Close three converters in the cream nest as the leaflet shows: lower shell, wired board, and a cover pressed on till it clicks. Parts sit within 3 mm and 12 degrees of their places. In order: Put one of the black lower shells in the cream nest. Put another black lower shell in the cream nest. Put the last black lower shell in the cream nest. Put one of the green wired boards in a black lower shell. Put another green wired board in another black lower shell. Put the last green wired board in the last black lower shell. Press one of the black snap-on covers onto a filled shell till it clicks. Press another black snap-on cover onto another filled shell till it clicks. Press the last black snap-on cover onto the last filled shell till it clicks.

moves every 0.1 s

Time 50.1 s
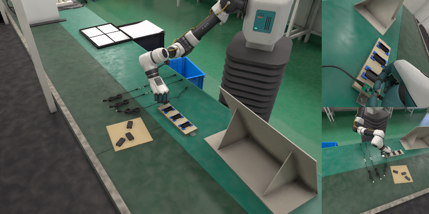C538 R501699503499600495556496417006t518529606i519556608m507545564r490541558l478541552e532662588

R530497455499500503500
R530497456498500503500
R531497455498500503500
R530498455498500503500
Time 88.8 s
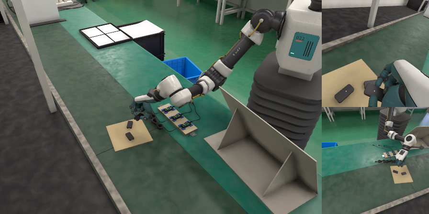C538 R477690466475593473421496561010t518529607i518563608m507544565r490542558l478541552e565671517

R535496542500511499500
R536500543501511499500
R535504542501511499500
R535508542501511500500
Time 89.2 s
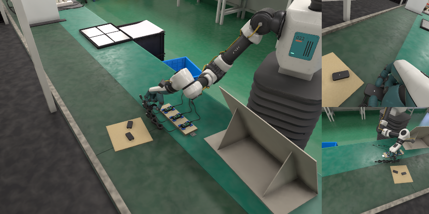C538 R489690481472593477429496571010t518529607i518563608m507544565r490542557l478541552e569672536

R532511539500510500500
R529513535500509500500
R523512529500508499500
R519512522500506499500
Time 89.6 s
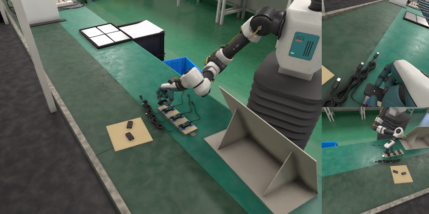C538 R502695498469593481441497580010t518529607i518563608m507544565r490542557l478541552e574669553

R512508514501504500500
R506503506
hold
hold
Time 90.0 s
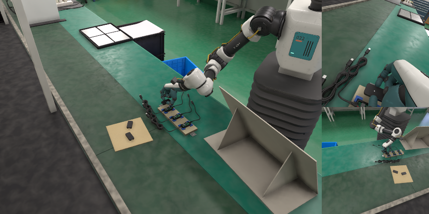C538 R505698502468593483443496582010t518529607i518563608m507544565r490542557l478541552e576668557

hold
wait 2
R500499498
hold
hold
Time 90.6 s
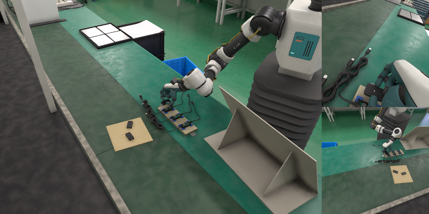C538 R505698502468593483443496582010t518529607i518563608m507544565r490542557l478541552e576669556

hold
R503500496
R505502491
R507504487
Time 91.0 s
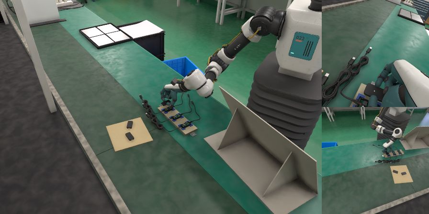C538 R506698500468593483443496582010t518529607i518563608m507544565r490542557l478541552e578671554

R508505486
R507505488
R504505492
R502504496
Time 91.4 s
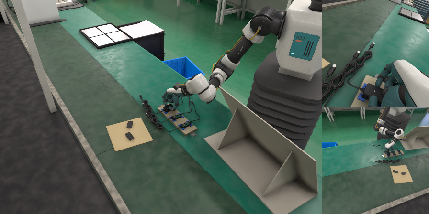C538 R508701495468593483443496582010t518529607i518563608m507544565r490542557l478541552e583676546

R501503499
R501501500
R501500500
hold
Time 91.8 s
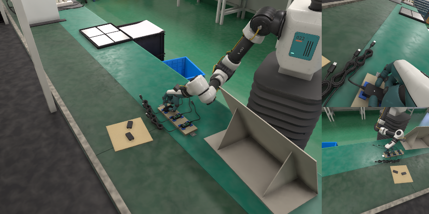C538 R508702495468593483443496582010t518529607i518563608m507544565r490542557l478541552e584677546

hold
R501499500t499505497i501493497
R501502499t500512494i503486493m500500501r500500501l501499501
R501504499t501520489i504480488
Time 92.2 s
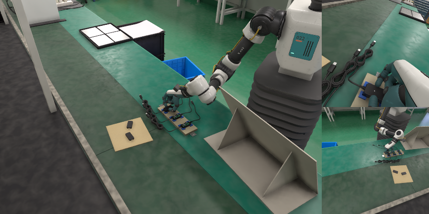C538 R508703495468593483443496582010t518529607i518564608m507544565r490542558l478541552e584677546

R501506500t502522488i505477486m500501499r500501499l500500499
R501508500t501522488
R501509500500500499500m500501498
R501510500r499501499l500501499
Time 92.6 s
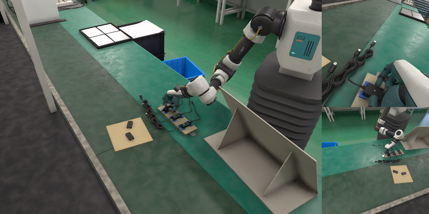C538 R508703495467593482443496582010t518529606i518564608m507545564r490543557l478541552e585677546

hold
R501510500
hold
hold
R501499500500500499500t501512495i503487494
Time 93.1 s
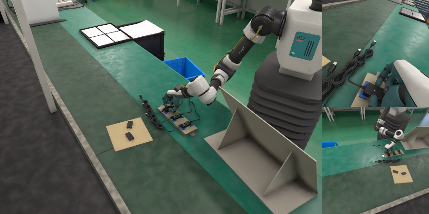C538 R508703495467593482443496582010t518529606i518564608m507545563r489543556l478542551e585677546

R503499501t500500501i500499500
Rt499498500i499502500
R503499500t499495501i499505500
R502497499t499492500i499508499m500499503r500499502l500499501
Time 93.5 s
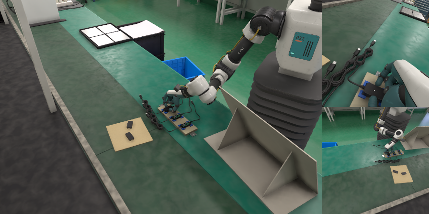C538 R509703495468593482443496582014t518527607i517566608m507545563r489543556l478542551e585677547

R501494499t499495499m500498506r500498506l501498505
R501491500t499499499i499503500m500498507r500499504l501499503
R500488499501500499500m500500506r501497504l501498503
R495485496502497499500i500499500m500500505r501498504l501498503
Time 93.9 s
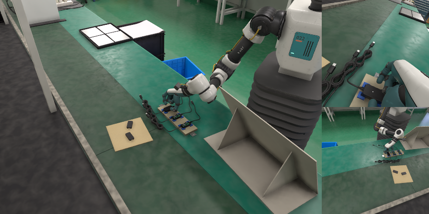C538 R509701495468593482443496582020t517522606i517572608m507543570r490542561l478540555e583676547

R487483491504492498500r500499504
R477483486506486497500
R471484481508482496500l500500501
R468484479509481496500r500500501l500500501
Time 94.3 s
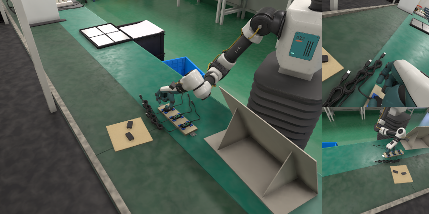C538 R500694490475596485429493570019t517523606i517571608m507543574r490540565l479538558e575674543

R470485480509482496500
R474487483508484497500l500501501
R481490487506487498500
R490494493503493499500
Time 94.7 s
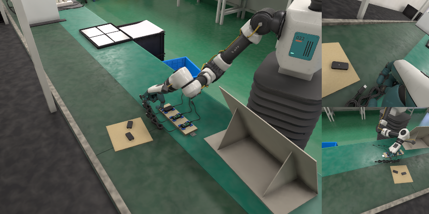C538 R490690484483598491416490553019t517523606i517571608m507543574r490540566l479539559e567671534

hold
hold
hold
hold
